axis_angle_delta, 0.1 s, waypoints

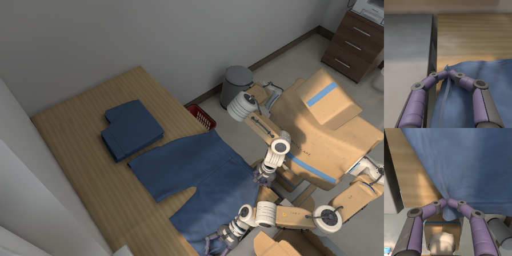R 285 -21 17, 0 0 -100, -2 -100 0, 0, tips 0 -9 143, 0 6 143. L 675 56 18, 75 -6 -66, -4 -100 5, 0, tips 0 9 143, 0 -7 143. Base. Camera 913 162 1157, -41 -44 -80, -77 64 4

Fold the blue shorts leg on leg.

right position: -0.1 -0.4 2.0; rotation: 0.22 -0.87 -0.44 0.5; thumb: 0.0 2.6 -1.6; index: 0.0 -3.5 -2.5
left position: 0.0 -0.3 2.5; thumb: 0.0 -2.7 -1.7; index: 0.0 3.7 -2.7
base: 0.0 0.1 0.0
